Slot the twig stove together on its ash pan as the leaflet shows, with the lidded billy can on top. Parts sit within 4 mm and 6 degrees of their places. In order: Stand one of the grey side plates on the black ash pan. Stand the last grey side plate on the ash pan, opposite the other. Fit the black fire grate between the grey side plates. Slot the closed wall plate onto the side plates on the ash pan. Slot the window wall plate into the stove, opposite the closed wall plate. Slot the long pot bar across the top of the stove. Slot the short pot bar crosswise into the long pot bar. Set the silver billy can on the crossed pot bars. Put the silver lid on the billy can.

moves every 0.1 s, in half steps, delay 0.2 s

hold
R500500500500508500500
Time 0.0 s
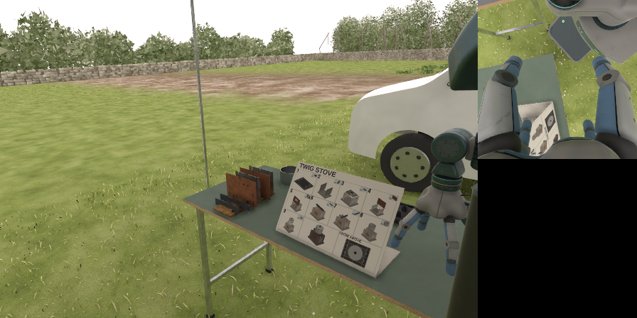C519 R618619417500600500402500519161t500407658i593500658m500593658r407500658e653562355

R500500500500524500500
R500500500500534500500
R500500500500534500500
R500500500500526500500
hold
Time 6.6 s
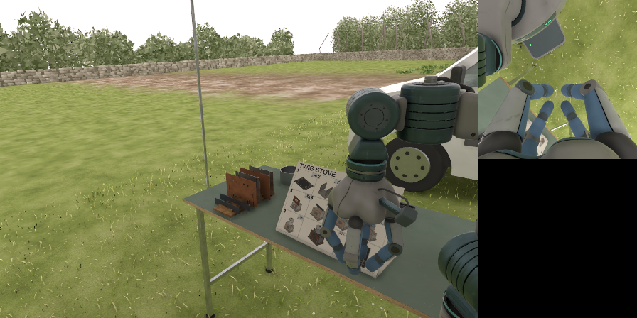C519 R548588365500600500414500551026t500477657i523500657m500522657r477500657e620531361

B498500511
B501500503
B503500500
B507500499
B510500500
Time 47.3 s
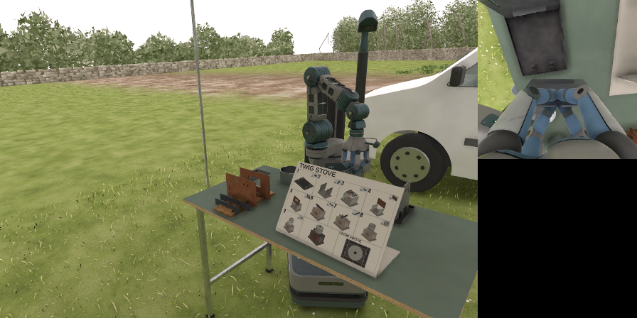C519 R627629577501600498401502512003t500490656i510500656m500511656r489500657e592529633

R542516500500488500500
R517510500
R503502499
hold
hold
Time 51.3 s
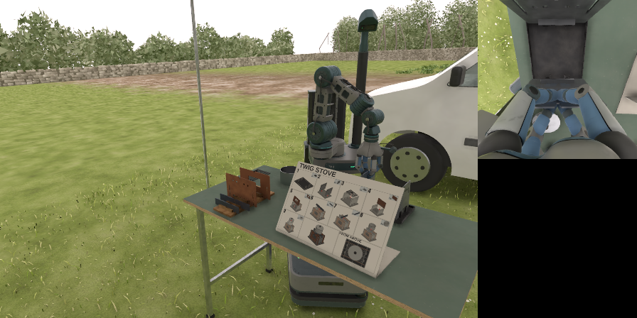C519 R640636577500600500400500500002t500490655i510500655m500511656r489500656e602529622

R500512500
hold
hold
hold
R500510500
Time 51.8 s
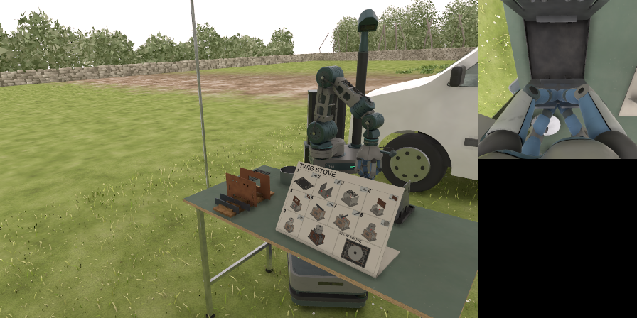C519 R640639577500600500400500501002t500490655i510500655m500511656r489500656e604529620

R500522500497500501500
R503522499
R502514501
R500506500
hold
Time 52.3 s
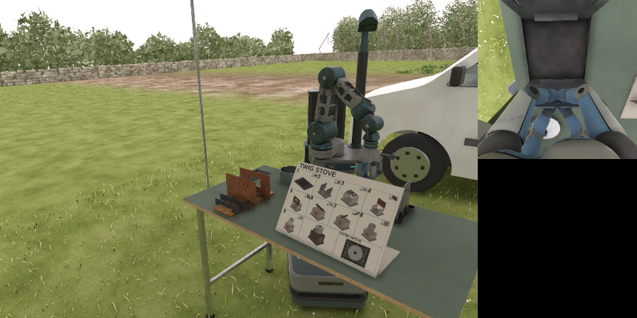C519 R640643577499600499400499501002t500490655i510500655m500511656r489500656e606529618

R500504500
hold
hold
hold
R500506500t500516491i476500484m500475483r526500483
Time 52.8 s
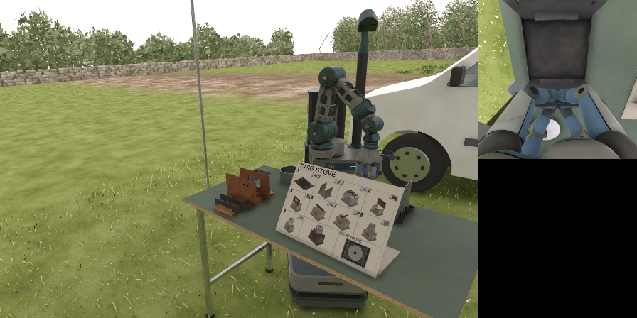C519 R640643577500600499400500500002t500490655i510500655m500511656r489500656e606529618

R500504500t500506497i491500495m500491495r509500495
Rt500499500i501500500m500501500r499500500
R499502502t500497500i503500500m500503500r497500500
R499486502t500495500i505500500m500505500r495500500
R499466502t500490500i509500500m500509500r491500500
R497448501t500489501i510500501m500510501r490500501
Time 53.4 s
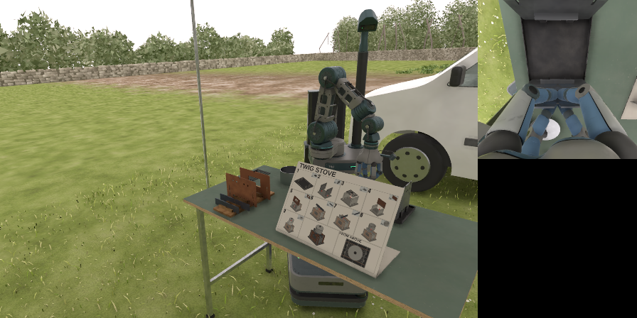C519 R640643577500600499400500501007t500488656i513500656m500513656r486500656e606529618

R493444500t500494501i507500501m500506501r494500501
R472452505i503500501m500502501
R447466510t500501501
R414482516
R390496521e445500554
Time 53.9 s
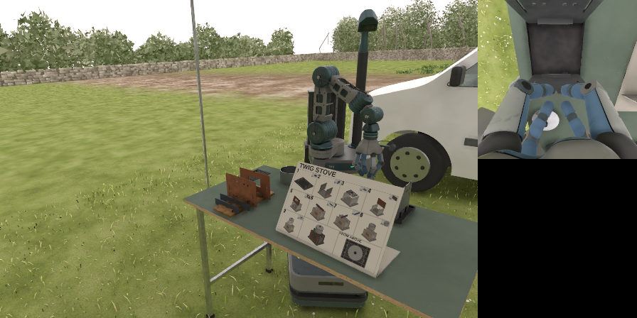C519 R638632577500600499400500500028t500477657i523500657m500523657r477500657e599528626

R380508526e445500554
R379514528e456500552
R379518530502502501500e466500552
R381518532e473500549
R379518538
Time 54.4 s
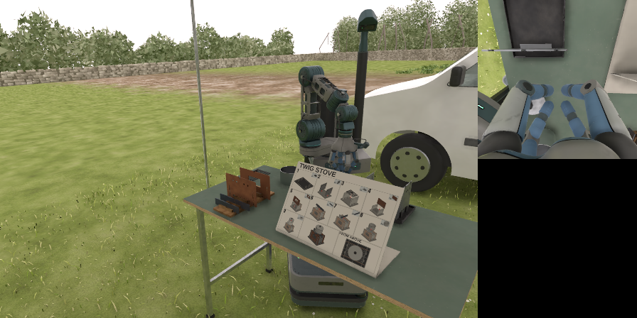C519 R610631583500600499400500500027t500478658i523500657m500523657r477500657e586528640

R381518542
R386520548500502500500
R388520556
R391520563e484504537
R397520567e482504536
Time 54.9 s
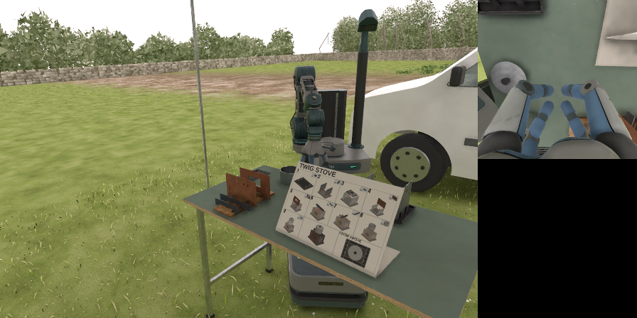C519 R579636594500600500400500502027t500478658i523500657m500523657r477500657e581528652

R405520578
R409520583
R416522590502502501500
R421520596
R429520602
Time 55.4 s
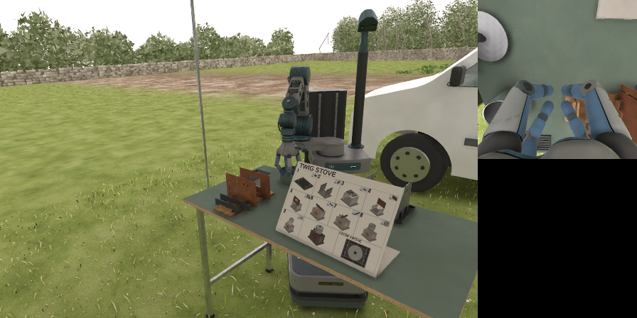C519 R552641613501600500400501502027t500478658i523500657m500523657r477500657e577529662

R434520605
R441518610
R445518610501502503500
R451518612
R455518615e482512546
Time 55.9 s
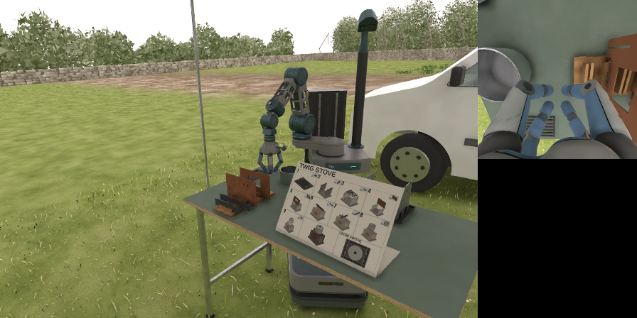C519 R534647640501600500400501503027t500478658i523500657m500523657r477500657e573530671

R458518617
R462516617
R465516607500502500500
R469514593
R477510572
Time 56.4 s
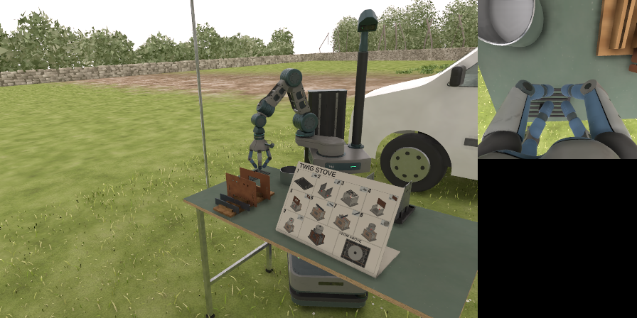C519 R522652671500600500400500504027t500478658i523500657m500523657r477500657e569533683

R487506547502500501500
R494504523e492500502
hold
hold
hold
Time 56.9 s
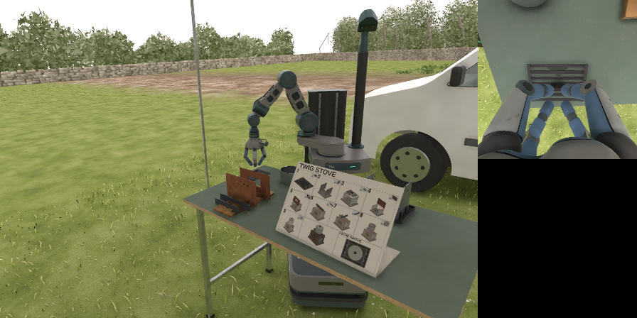C519 R517654688500600500400500504027t500478658i523500657m500523657r477500657e564535690

hold
hold
hold
hold
R501518498
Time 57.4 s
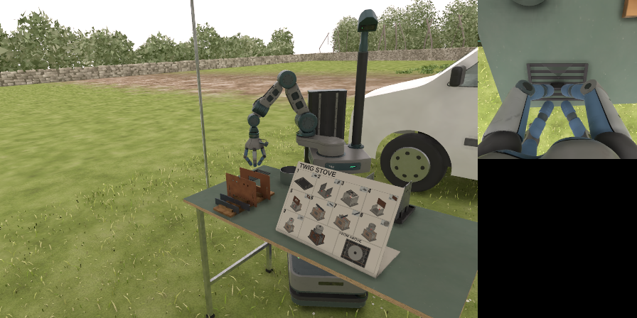C519 R517654688500600500400500504027t500478658i523500657m500523657r477500657e564535689

R501536498
R499546497
R499546497
R501538498
R500528500t500505500i495500500m500495500r504500500
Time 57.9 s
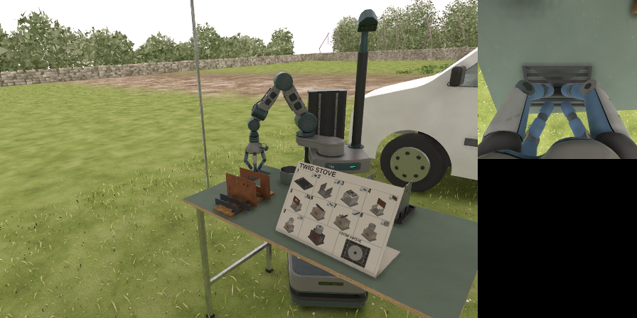C519 R517662687500600500400500504027t500478658i523500657m500523657r477500657e559537689

R500516500
R500508500t500505500i495500500m500495500r505500500
Rt500506500i495500500m500495500r505500500
Rt500505500i495500500m500495500r505500500
Rt500506500i495500500m500495500r505500500
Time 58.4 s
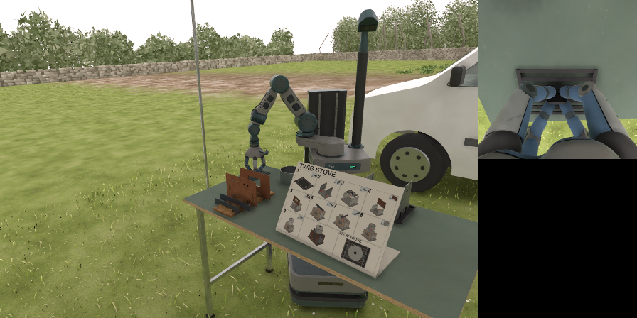C519 R517667687500600500400500504016t500483658i518500657m500518658r481500657e554540688

Ri495500500m500500499r502500500
Rt500500499i495500500m500501499r499500500
Rt500506496i494500496m500490495r508500496
Rt500515491i481500488m500476487r522500487
Rt500523486i470500478m500466478r533500478
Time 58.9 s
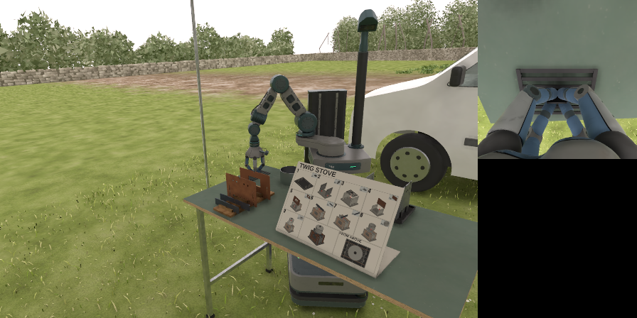C519 R517667687500600500400500504011t500487658i513500658m500517658r484500658e554540688

R500496500t500524484i467500475m500465475r534500475
R501478498500498500500m500467476r533500476
R503456495500494500500t500523485
R510434475498490499500
R517420451497486498500
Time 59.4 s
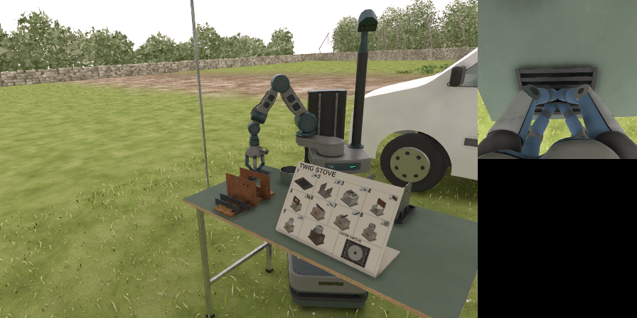C519 R517665687500600500400500503004t500490656i511500656m500512656r487500656e555539688

R525426422498480496500
R534440402496478495500
R539454391495476497500
R543464389495476497500e532490476
R545472385493474495500e522494476
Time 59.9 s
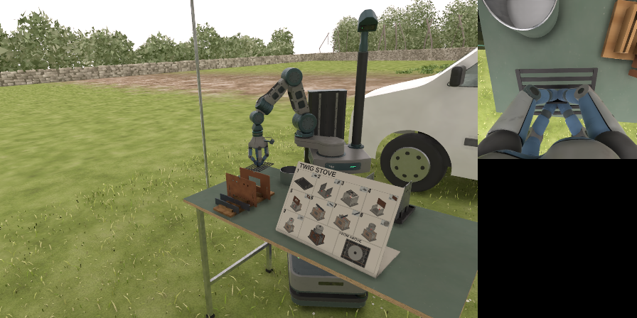C519 R523647669502600498401502487004t500490656i511500656m500512656r487500656e570531683

R547474387493472495500e515496474
R552476387493472495500
R555474390492472497500
R557472393491470496500
R560472396491470496500
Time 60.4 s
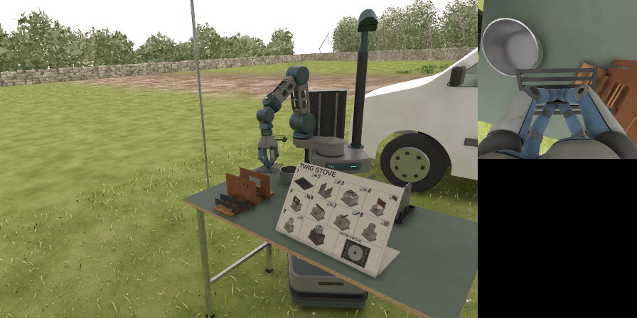C519 R536640639506600494407504464004t500490656i511500656m500512656r487500656e577529676

R565472399491470496500
R571472401490468498500
R577472407490468498500i467500475m500468478
R582472413490470498500
R589472418490470498500
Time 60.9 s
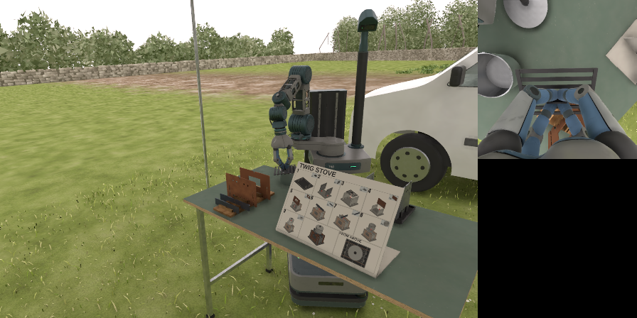C519 R553633612511599488421502439004t500490656i511500656m500512656r487500656e579528669

R591472422491468499500
R596472428491468499500
R600472433488470499500
R605472439487470498500
R606472445488470499500
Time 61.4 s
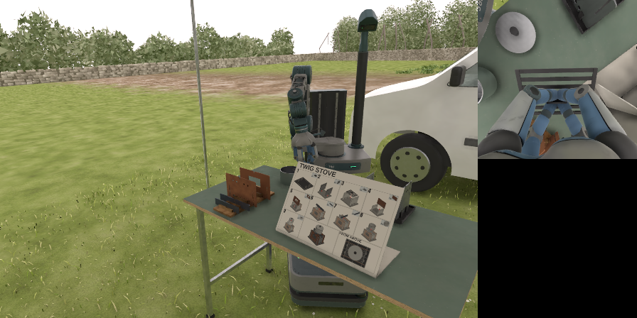C519 R577626591516598484441496419004t500490656i511500656m500512657r487500656e581528663

R607472450488472499500
R611472455488472499500
R613472459488472499500
R617474462490474500500
R617476464490476500500
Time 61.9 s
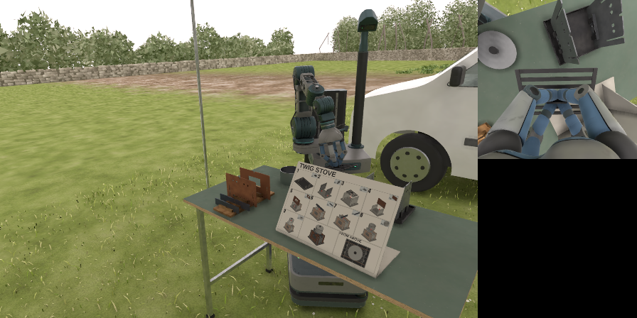C519 R606619577520596479465487407004t500490656i511500656m500512657r487500656e581528657

R618476467490476500500t500522486i467499474r533499476
R617482472490478500500
R616494473490478500500
R602512476490482500500
R581528481492486502500
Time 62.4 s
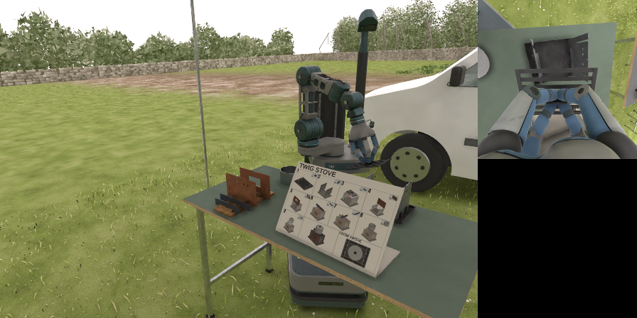C519 R638614568524594476486479403004t500490657i511500656m500512657r487500656e585528643

R547538491494490501500
R519536496496492499500e519508484
R503522499
hold
Ri467499474r533499476
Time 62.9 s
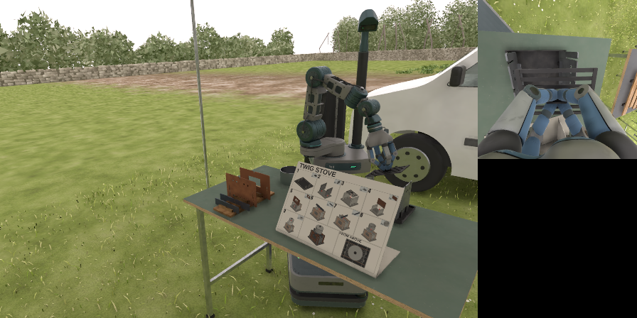C519 R653622564525593474497474404004t500490657i511500656m500512657r487500656e594529631

Ri467499474r533499476
Ri467499474r533499476
Ri467499474r533499476
Ri467499474r533499476
Ri467499474r533499476
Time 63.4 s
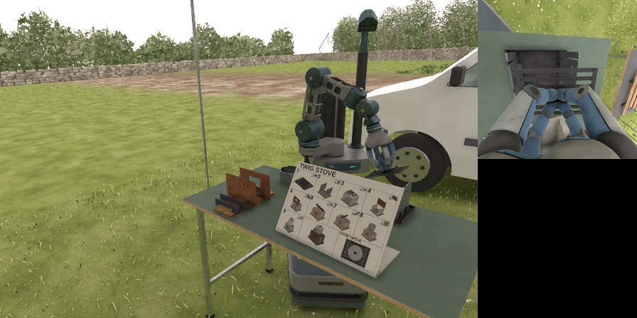C519 R653622564526593473497473404004t500490657i511500656m500512657r487500656e594529631

Ri467499474r533499476
Ri466499473r533498476
R500500500i466498473r533498476
R499512502499502497500i466498473r533498476
R498526503499504497500i466498473r533498476
R498542503i466498473r533498476
R499556502i466498473r533498476
R500562500i466498473r533498475
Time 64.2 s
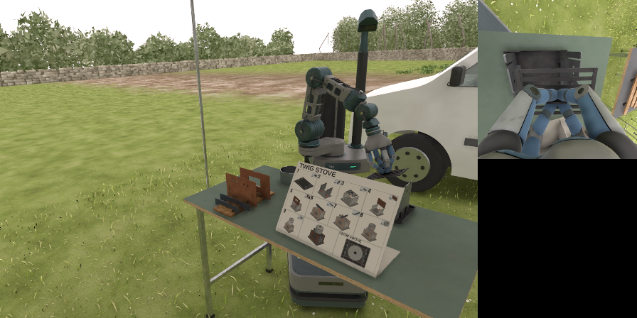C519 R653626565527592473495473404004t500490657i511500656m500512657r487500656e594530630

R500560500i466498473r533498475
R500550500505500503500i466498473r533498475
R501538498509500508500i466498473r533498475
R506532495516500516500i466498473r533498475
R507532493523500523500i466498473r533498475
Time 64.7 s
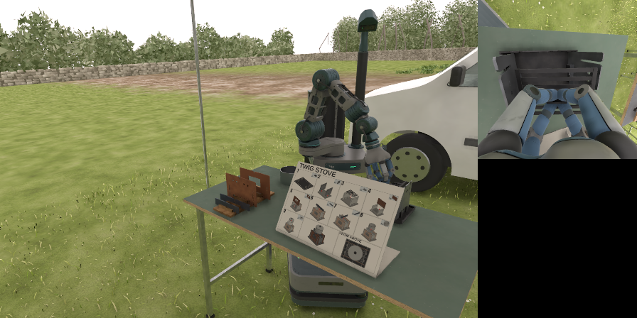C519 R653641565525594475495476403004t500490657i511500656m500512657r487500656e600532623

R508534491526500525500i466498472r533498475
R507532493525500524500i466498472r533498475
R506524495518500520500i466498472r533498475
R505518496513500514500i466498473r533498475
R503516499507500507500i466498473r533498475
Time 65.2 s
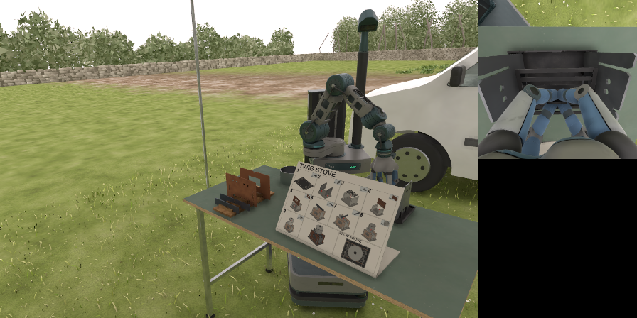C519 R654650563505600495498495400004t500490657i511500656m500512657r487500656e613537609

R500516500i466498472r533498475e510512490
R500518500i466498472r533498475e503514495
R500516500i466498472r533498475
R498508499i466498472r533498475
R500502500i466498472m500469478r533498475
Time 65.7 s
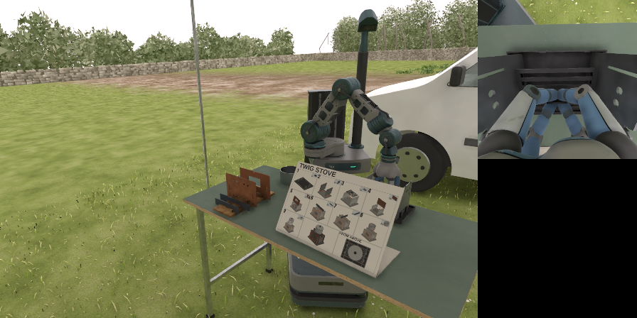C519 R654655563500600500498500400004t500490657i511500656m500512657r487500656e618541603

Ri466498472r533498475
Ri466498472r533498475
Rt500517491i473498481m500476485r526498483
Rt500506497i490499495m500491496r509499495
Rt500499500i501500500m500501500r499500500
Rt500497500i503500500m500503500r497500500
R500498500t500495499i504500499m500505499r496500499
R500482500t500489500i510500500m500510500r490500500
